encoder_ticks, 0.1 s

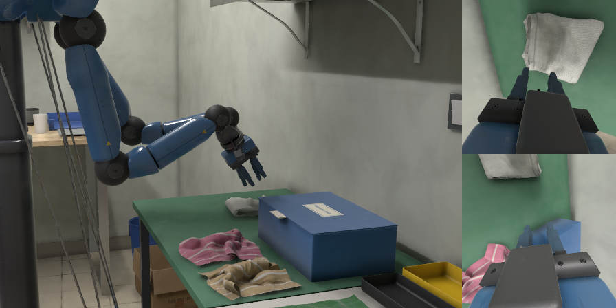R joints -3 4 115 4 -84 -85, 566 -177 960, 57 10 -82, 82 -6 56, 32. L joints -17 24 80 -2 -83 -81, 635 49 900, 35 -8 -93, -92 13 -36, 41. Torso joints 718. Base. Camera -39 -1748 1334, 31 93 -18, 95 -32 0
2018,2095,3352,2097,1096,1083,32,1851,2324,2959,2030,1099,1123,41,718,0,0,2048

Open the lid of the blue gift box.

2072,2029,3404,2119,1157,1026,32,1840,2297,2994,2022,1095,1136,43,718,0,0,2048
